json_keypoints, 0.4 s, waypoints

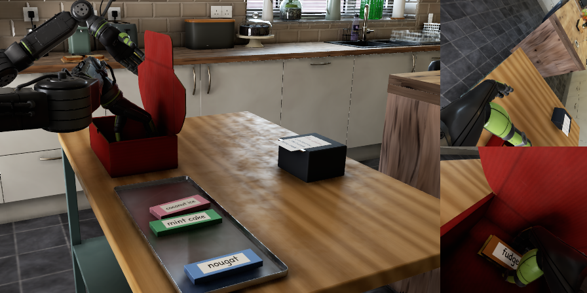R 565 90 27, 0 0 -100, 100 -1 0, 43, tips 15 16 125, 21 74 125, 4 73 125, -13 73 121, -28 71 109. L 666 324 225, 32 -89 -32, -63 -45 63, 96, tips 15 12 123, 21 -106 124, 4 -106 125, -13 -107 122, -28 -104 102. Base. Camera 247 -1030 403, 43 85 -31, 90 -45 1
{"right": {"points": [565.7, 89.1, 147.5, 533.8, 90.0, 27.6, 596.4, 89.2, 27.3], "thumb": [15.2, 15.9, 124.8], "index": [21.3, 74.1, 124.9], "middle": [4.1, 73.0, 124.7], "ring": [-12.5, 72.9, 121.3], "little": [-27.7, 70.8, 108.9]}, "left": {"points": [627.6, 430.9, 264.0, 628.8, 297.7, 261.4, 702.4, 350.2, 188.7], "thumb": [15.0, 12.0, 123.1], "index": [21.1, -105.7, 124.2], "middle": [4.0, -106.2, 125.3], "ring": [-12.6, -106.9, 121.5], "little": [-28.2, -104.4, 102.2]}, "base": [0.0, 0.0, 0.000]}

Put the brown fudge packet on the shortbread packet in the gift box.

{"right": {"points": [565.9, 87.2, 176.3, 526.4, 88.1, 56.6, 603.4, 87.2, 56.0], "thumb": [15.1, 11.0, 123.7], "index": [21.3, 81.5, 124.9], "middle": [4.1, 82.5, 124.9], "ring": [-12.5, 81.9, 121.3], "little": [-26.8, 81.8, 108.9]}, "left": {"points": [628.2, 430.9, 263.9, 629.4, 297.6, 261.2, 703.0, 350.3, 188.5]}, "base": [-0.1, -0.2, 0.000]}
